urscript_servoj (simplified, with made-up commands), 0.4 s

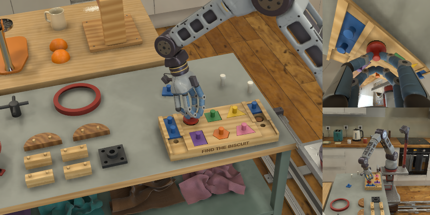R joints 40 34 98 6 69 100, 683 -293 75, -21 30 -93, -80 -60 -2, 9, tips 19 -12 146, 18 13 147, -18 4 144, -18 -7 144. Torso joints 383. Base. Camera 1068 931 1126, -17 -76 -62, -97 26 -5
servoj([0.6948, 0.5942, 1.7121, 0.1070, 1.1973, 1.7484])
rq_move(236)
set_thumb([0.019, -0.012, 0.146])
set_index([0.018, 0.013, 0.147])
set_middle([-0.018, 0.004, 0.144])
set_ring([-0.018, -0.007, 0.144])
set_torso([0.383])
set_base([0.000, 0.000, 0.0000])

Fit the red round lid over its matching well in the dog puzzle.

servoj([0.6948, 0.6071, 1.7178, 0.1078, 1.1785, 1.7462])
rq_move(255)
set_thumb([0.018, 0.001, 0.141])
set_index([0.016, -0.006, 0.138])
set_middle([-0.018, -0.007, 0.138])
set_ring([-0.018, 0.004, 0.138])
